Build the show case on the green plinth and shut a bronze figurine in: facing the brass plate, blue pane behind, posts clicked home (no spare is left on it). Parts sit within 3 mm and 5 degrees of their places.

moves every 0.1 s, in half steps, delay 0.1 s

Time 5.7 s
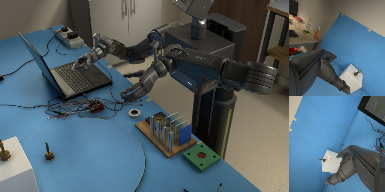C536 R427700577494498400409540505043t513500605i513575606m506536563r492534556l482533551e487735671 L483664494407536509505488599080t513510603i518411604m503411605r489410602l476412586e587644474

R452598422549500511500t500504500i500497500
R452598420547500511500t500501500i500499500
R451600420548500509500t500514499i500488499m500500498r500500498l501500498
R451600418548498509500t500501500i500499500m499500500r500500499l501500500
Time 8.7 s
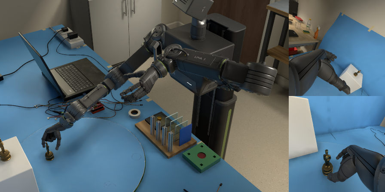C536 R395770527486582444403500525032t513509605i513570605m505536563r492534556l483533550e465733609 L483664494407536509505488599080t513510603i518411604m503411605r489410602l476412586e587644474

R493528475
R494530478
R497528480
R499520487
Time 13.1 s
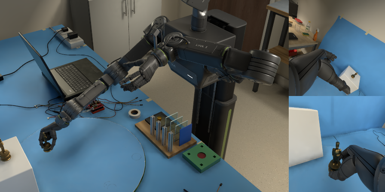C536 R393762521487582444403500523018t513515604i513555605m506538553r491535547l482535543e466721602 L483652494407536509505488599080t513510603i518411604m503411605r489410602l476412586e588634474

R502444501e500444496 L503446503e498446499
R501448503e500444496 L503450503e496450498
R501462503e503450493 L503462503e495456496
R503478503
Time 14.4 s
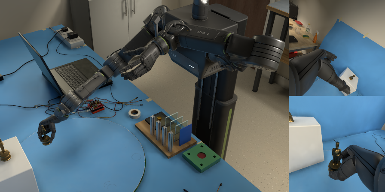C536 R395753520488582444403501522018t513515604i513555605m506538553r491535547l482535543e468708602 L484642494407536508504488599080t513510603i518411604m503411605r489410602l476412586e591622475

B454504521
B445505524
B439506527
B435507530
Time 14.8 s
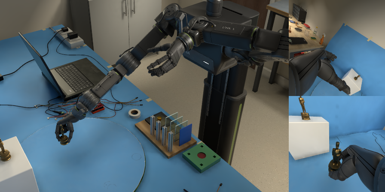C536 R416752520491582444401500517018t513515604i513555605m506538553r491535547l482535543e484708606 L508641499407536503498488599080t513510603i518411604m503411605r489410602l476412586e614622486

B433506531
B433506530
B436506529
B441506527
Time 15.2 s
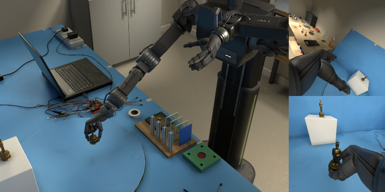C536 R448752521495582443400500508018t513515604i513555605m506538553r491535547l482535543e507708612 L541642508407536495490488599080t513510603i518411604m503411605r489410602l476412586e647622505

R497500501 B447505524
B456505520
B466504516
B477502511
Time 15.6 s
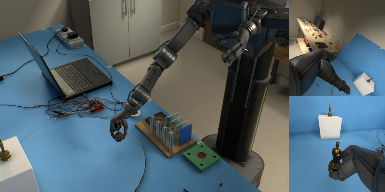C536 R473752524500582443400500501018t513515604i513555605m506538553r491535547l482535543e526708619 L567641519407536488483488598080t513510603i518411604m503411605r489410602l476412586e673622523

B488501505
hold
hold
hold
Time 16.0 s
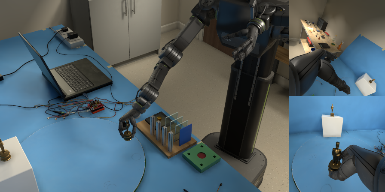C536 R480752526501582443400500499018t513515604i513555605m506538553r491535547l482535543e531708621 L574642522408536486481488597080t513510603i518411604m503411605r489410602l476412586e680622528

hold
hold
hold
hold
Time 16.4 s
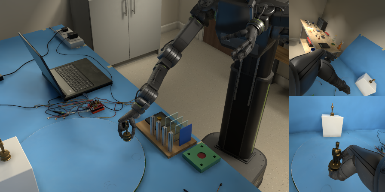C536 R480752525501582443400500499018t513515604i513555605m506538553r491535547l482535543e531708622 L574642522408536486481488597080t513510603i518411604m503411605r489410602l476412586e680622528

hold
R544482500500494500500
R588464498500488500500 L502498504
R624450497499484502500
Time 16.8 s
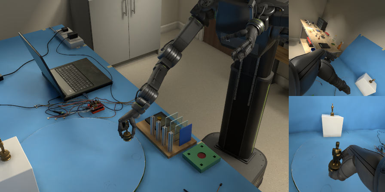C536 R481752525501582443400500498018t513515604i513555605m506538553r491535547l482535543e531709622 L573642521408536486481488597080t513510603i518411604m503411605r489410602l476412586e680622528

R634448496500482500500
R638454494500482500500e517526517
R639462493500480500500e520522510
R642482492500480500500e526524504
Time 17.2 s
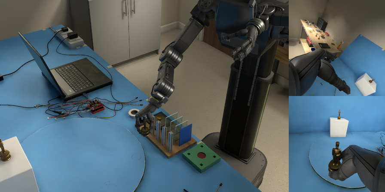C536 R502744525506582443401499489018t513515604i513555605m506538553r491535547l482535543e533714628 L574641522408536486481488597080t513510603i518411604m503411605r489410602l476412586e680622528

R644500494500480500500e534528500
R641524494500480500500e543530499
R638540494500480500500e547532497
R635552495500480500500e551532498
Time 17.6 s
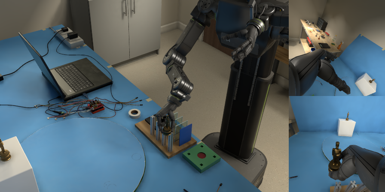C536 R525743523511582444402499478018t513515604i513555605m506538553r491535547l482535543e538719628 L574642522408536486481488597080t513510603i518411604m503411605r489410602l476412586e680622528

R632558495500482500500e552530496
R625560495500482500500
R617562496500484500500
R596570498500486500500
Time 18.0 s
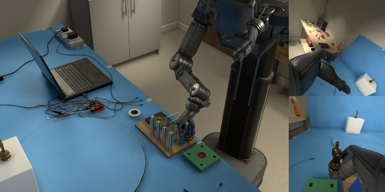C536 R547753522517582446405498468018t513515604i513555605m506538553r491535547l482535543e547724628 L574642522408536486481488597080t513510603i518411604m503411605r489410602l476412586e680622528

R573574499498490499500
R543582502
R520580503e522506497
R508556503500498500500e511502495
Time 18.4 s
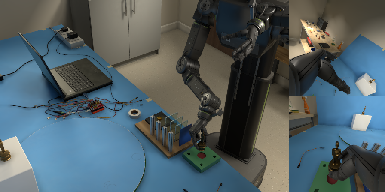C536 R561767521521582447408499462018t513515604i513555605m506538553r491535547l482535543e556728628 L574642521408536486481488597080t513510603i518411604m503411605r489410602l476412586e680622528

R499528504
R499508504
hold
hold
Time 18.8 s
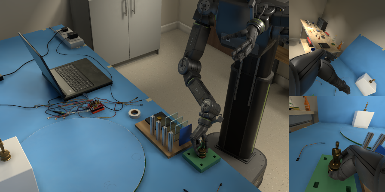C536 R562773521521582447408498461018t513515604i513555605m506538553r491535547l482535543e557728627 L574642521408536486481488597080t513510603i518411604m503411605r489410602l476412586e680622528

hold
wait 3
R500500503
R500504503
R500508503
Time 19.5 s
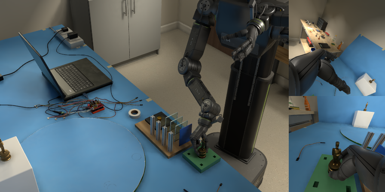C536 R562773521521582447408498461018t513515604i513555605m506538553r491535547l482535543e557728627 L574642521408536486481488597080t513510603i518411604m503411605r489410602l476412586e680622528

R500510503
R500510503
R500510503
hold
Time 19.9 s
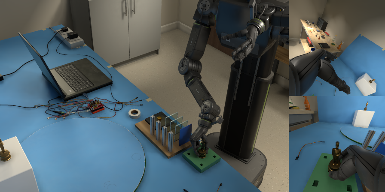C536 R562775521521582447408498461018t513515604i513555605m506538553r491535547l482535543e558728627 L574642521408536486481488597080t513510603i518411604m503411605r489410602l476412586e680622528

hold
hold
Rt500518496i503484495r500501499
hold
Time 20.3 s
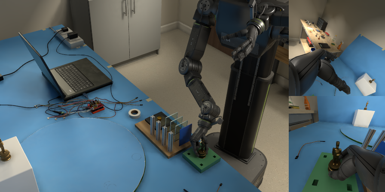C536 R562776522521582447408499461018t514516604i513555605m506538553r491535547l482535543e558728627 L574642522408536486481488597080t513510603i518411604m503411605r489410602l476412586e680622528

hold
Rt500509499i501491498
Rt500499500i499500500r500499500
Ri499501500
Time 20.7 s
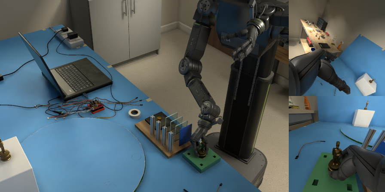C536 R562776522521582447408499461018t513516604i514556605m506538553r491536547l482535543e558728627 L574642522408536486481488597080t513510603i518411604m503411605r489410602l476412586e680622528

Rt500498500
Rt500498500i500501500
Rt500497500i500502500
Rt499491500i500512500m500499503r500500503l500499503
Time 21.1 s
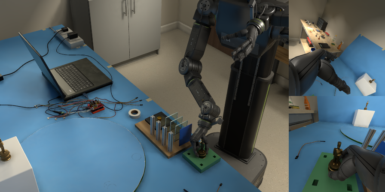C536 R562776522521582447408499461021t514514604i513558606m506538553r491535547l482535543e558728627 L574642522408536486481488597080t513510603i518411604m503411605r489410602l476412586e680622528

R499500502t499489500i500515499m500499506r500499503
Rt498489500i500516499m500499507r500499506l500498505
Ri500508499l500500503
Ri499500500m500500504l500500503
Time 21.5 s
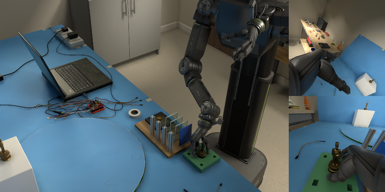C536 R562776521521582447408499461037t514505605i513573605m506536559r492534551l482533547e558728627 L574642522408536486481488597080t513510603i518411604m503411605r489410602l476412586e680622528

Rt497497500i500496501r500500502
Rr500500502
Rl501500501
Rt497499499i500499500
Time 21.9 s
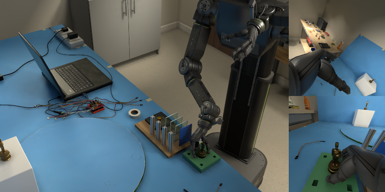C536 R562776521521582447408499461038t514503605i513571605m506536562r492534554l481534549e558728627 L574642522408536486481488597080t513510603i518411604m503411605r489410602l476412586e680622528

Rt496500499r500500501
Rt496501499l500499501
hold
R500500503t498505500
Rt499508501i500494500r500500499
Rt500515500i501487499m500500498r500500498l501500498
Rt500521498i501481497m500500497
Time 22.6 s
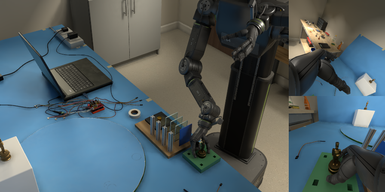C536 R562776521521582447408499461036t514504604i513569606m506536562r492534555l482533550e558728627 L574642522408536486481488597080t513510603i518411604m503411605r489410602l476412586e680622528

Rt499501500i500505500m500500501r500500501l501500500
Rt497494500i499512501l500500501
Rt497492500i500514500
Rt497493500i500506500
